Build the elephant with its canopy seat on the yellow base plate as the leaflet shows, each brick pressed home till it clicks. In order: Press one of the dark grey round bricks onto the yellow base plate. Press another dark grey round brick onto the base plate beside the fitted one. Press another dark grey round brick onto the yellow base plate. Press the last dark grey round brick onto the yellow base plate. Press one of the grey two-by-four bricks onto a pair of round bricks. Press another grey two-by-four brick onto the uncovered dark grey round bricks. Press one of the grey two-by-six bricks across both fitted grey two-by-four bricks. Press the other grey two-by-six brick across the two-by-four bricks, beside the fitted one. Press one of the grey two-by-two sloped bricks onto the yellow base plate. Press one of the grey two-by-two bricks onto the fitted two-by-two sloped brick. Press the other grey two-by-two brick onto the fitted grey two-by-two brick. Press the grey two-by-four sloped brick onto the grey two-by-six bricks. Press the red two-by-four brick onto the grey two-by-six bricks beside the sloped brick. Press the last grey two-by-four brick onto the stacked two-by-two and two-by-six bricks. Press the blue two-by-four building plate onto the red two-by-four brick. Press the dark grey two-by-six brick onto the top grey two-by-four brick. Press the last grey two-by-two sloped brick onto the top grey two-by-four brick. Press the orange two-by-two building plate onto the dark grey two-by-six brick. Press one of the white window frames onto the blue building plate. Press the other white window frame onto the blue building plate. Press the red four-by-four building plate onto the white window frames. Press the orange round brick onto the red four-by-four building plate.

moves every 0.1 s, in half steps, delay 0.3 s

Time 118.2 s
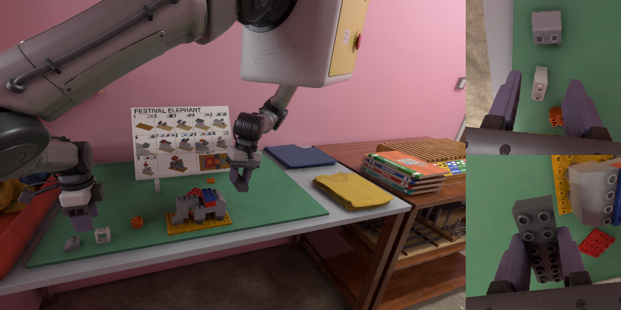C522 R505590415488599496406487469031e544553494 L408602373500600500467500595045e436517306

R405502456504500491500
R426508464504500493500
R452514478
R476516489500500498500
R492514498
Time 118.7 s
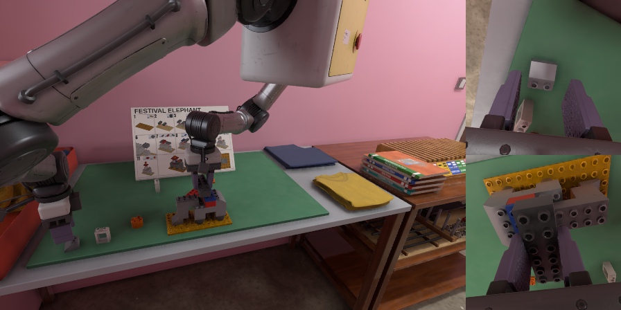C522 R481588403498600499405498469031e521550475 L398606369500600500449500586045e436519309

R498510502
R500508502
R500506500
hold
hold
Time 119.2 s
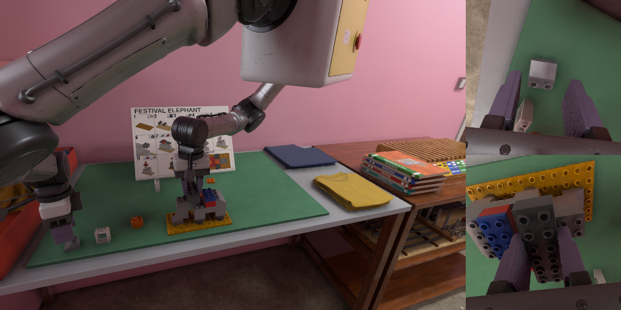C522 R474591400500600500405500469031e516549469 L399606369500600500450500586045e436519309

hold
R502500498 L500514498500498500500
R502502498 L500528498
R502504498 L502536500
R502506500 L500534500
R500508500 L500528498
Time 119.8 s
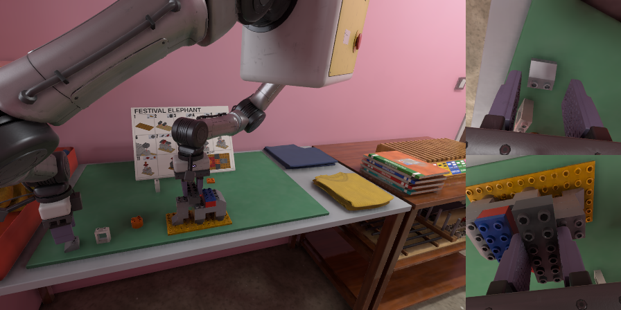C522 R474592400500600500405500469031e517549469 L399607369500600500449500586045e436520309

R500510500 L500520498500500500460
R500514500 L500510500500500500460
R500516500 L500502500500500500460
R500516500
R500514500
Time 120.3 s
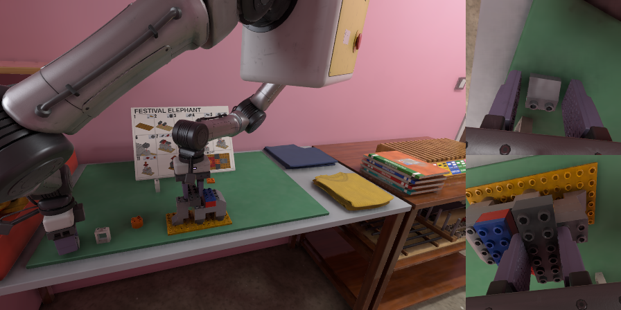C522 R474593400500600500405500469031e517549469 L399615368500600500449500586045e437524312

R500508500 L500500500500500500464
R500502500
hold
hold
R500502500500500502511
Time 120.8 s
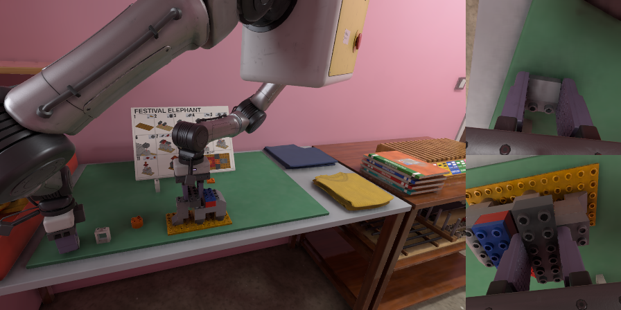C522 R474594400500600500405500469031e517549469 L399615369500600500449500586031e437524312

hold
hold
hold
hold
hold
R500496500 L500496500
